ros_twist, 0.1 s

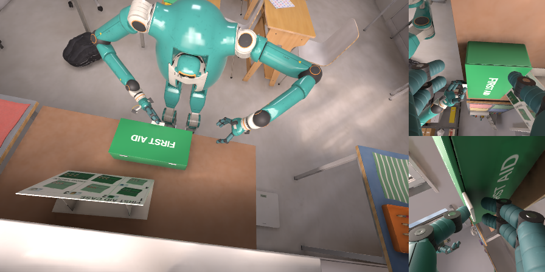R 334 -117 91, 64 71 -30, -41 -1 -91, 13, tips 0 -16 146, 12 13 147, -12 13 146. L 386 214 199, 0 -57 -82, 100 0 0, 80, tips 0 49 146, 12 -48 147, -12 -48 147. Base. Camera 841 31 1028, -45 12 -89, -11 98 18

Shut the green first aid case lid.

right_twist: {linear: {x: -0.003, y: 0.001, z: 0.048}, angular: {x: 0.09, y: 0.02, z: 0.01}}
right_gripper: {position: 0.010}
right_thumb: {thumb_x: 0.000, thumb_y: 0.000, thumb_z: 0.000}
right_index: {index_x: 0.000, index_y: 0.000, index_z: 0.000}
right_middle: {middle_x: 0.000, middle_y: 0.000, middle_z: 0.000}
left_twist: {linear: {x: 0.000, y: 0.000, z: 0.000}, angular: {x: 0.00, y: 0.00, z: 0.00}}
left_gripper: {position: 0.080}
left_thumb: {thumb_x: 0.000, thumb_y: 0.000, thumb_z: 0.000}
left_index: {index_x: 0.000, index_y: 0.000, index_z: 0.000}
left_middle: {middle_x: 0.000, middle_y: 0.000, middle_z: 0.000}
cmd_vel: {linear: {x: 0.000, y: 0.000}, angular: {z: 0.00}}
